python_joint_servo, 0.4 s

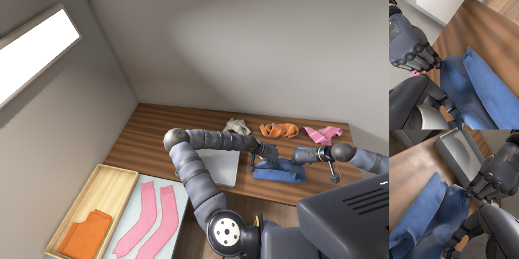R joints 71 45 -87 112 74 -46 -27, 484 -62 88, 28 -1 -96, 3 100 0, 0, tips 16 39 123, 17 53 124, 7 45 63, -10 43 56, -22 42 51. L joints 98 42 -121 113 82 -24 -22, 483 77 87, 28 1 -96, -3 100 0, 0, tips 16 -40 123, 17 -53 124, 6 -45 63, -10 -43 56, -22 -42 51. Torso joints 671. Base. Camera -27 213 972, 58 24 -78, 21 -97 -14
right.servo_j([1.231, 0.778, -1.513, 1.952, 1.285, -0.798, -0.463])
right.gripper.move(0.000)
right.move_thumb(0.016, 0.039, 0.123)
right.move_index(0.017, 0.053, 0.124)
right.move_middle(0.007, 0.045, 0.063)
right.move_ring(-0.010, 0.043, 0.056)
right.move_little(-0.022, 0.042, 0.051)
left.servo_j([1.705, 0.738, -2.110, 1.965, 1.435, -0.420, -0.378])
left.gripper.move(0.000)
left.move_thumb(0.016, -0.040, 0.123)
left.move_index(0.017, -0.053, 0.124)
left.move_middle(0.006, -0.045, 0.063)
left.move_ring(-0.010, -0.043, 0.056)
left.move_little(-0.022, -0.042, 0.051)
torso.move(0.671)
base.move(0.000, 0.000, 0.000)

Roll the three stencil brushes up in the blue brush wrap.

right.servo_j([1.174, 0.836, -1.521, 2.138, 0.972, -0.793, -0.270])
right.move_thumb(0.019, 0.066, 0.111)
right.move_index(0.022, 0.028, 0.111)
right.move_middle(0.007, 0.044, 0.064)
right.move_little(-0.022, 0.042, 0.052)
left.servo_j([1.629, 0.824, -2.053, 2.151, 0.915, -0.500, -0.007])
left.move_thumb(0.019, -0.067, 0.110)
left.move_index(0.022, -0.029, 0.111)
left.move_middle(0.006, -0.044, 0.063)
left.move_little(-0.021, -0.041, 0.052)
torso.move(0.669)
